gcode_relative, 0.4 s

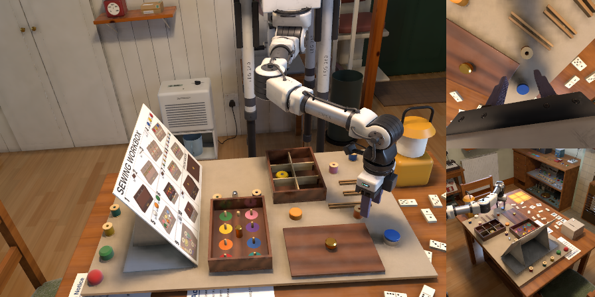R 866 112 102, -1 0 -100, -73 68 1, 54. Base. Camera 1575 -206 789, -83 -5 -56, 0 100 -9

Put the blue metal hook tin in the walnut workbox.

G91 G1 X39.2 Y34.9 Z-18.2 A0.1 B0.0 C-0.9 S54.4
